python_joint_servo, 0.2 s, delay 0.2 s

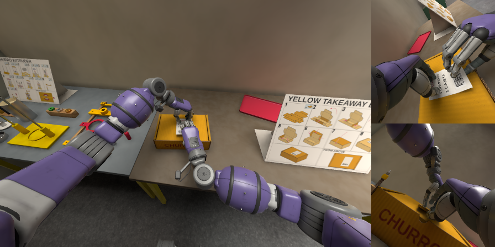R joints 59 26 -84 105 121 58 -81, 502 62 883, 76 30 -57, 54 21 82, 21, tips 15 26 124, 21 61 125, 4 62 125, -13 62 122. L joints 71 22 -37 76 66 -75 -41, 577 73 872, 1 -1 -100, -36 93 -1, 24, tips 15 -28 124, 20 -67 126, 4 -67 125, -12 -67 121. Torso joints 439. Base. Head 7 48. Camera 159 10 1321, 66 8 -75, 13 -99 0
right.servo_j([1.034, 0.461, -1.459, 1.826, 2.109, 1.005, -1.421])
right.gripper.move(0.021)
right.move_thumb(0.015, 0.026, 0.124)
right.move_index(0.021, 0.061, 0.125)
right.move_middle(0.004, 0.062, 0.125)
right.move_ring(-0.013, 0.062, 0.122)
left.servo_j([1.244, 0.386, -0.654, 1.323, 1.152, -1.313, -0.718])
left.gripper.move(0.024)
left.move_thumb(0.015, -0.028, 0.124)
left.move_index(0.020, -0.067, 0.126)
left.move_middle(0.004, -0.067, 0.125)
left.move_ring(-0.012, -0.067, 0.121)
torso.move(0.439)
base.move(0.000, 0.000, 0.000)
head.move(0.128, 0.843)

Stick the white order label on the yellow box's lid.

right.servo_j([1.021, 0.478, -1.463, 1.855, 2.101, 1.016, -1.428])
right.gripper.move(0.018)
right.move_thumb(0.014, 0.030, 0.124)
left.servo_j([1.238, 0.383, -0.661, 1.309, 1.144, -1.307, -0.725])
left.gripper.move(0.030)
left.move_thumb(0.016, -0.025, 0.125)
left.move_index(0.021, -0.070, 0.126)
left.move_middle(0.004, -0.071, 0.127)
left.move_ring(-0.012, -0.068, 0.122)
